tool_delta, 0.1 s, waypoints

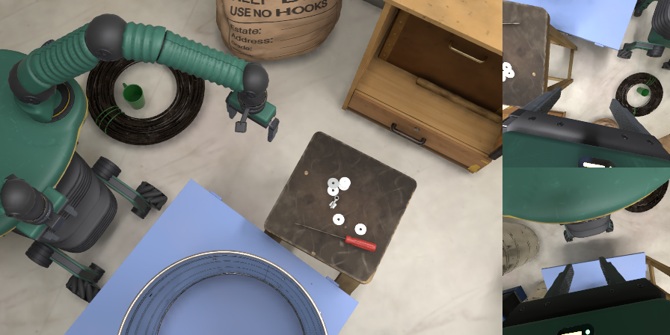R -455 1259 242, 0 100 0, 55 0 83, 59. L 5 1306 517, 0 100 0, -84 0 54, 110. Base. Camera 2012, 0 96 29, 100 0 0

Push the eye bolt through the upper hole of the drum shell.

R497500501500501500500 L500497502500500500500 B576511486
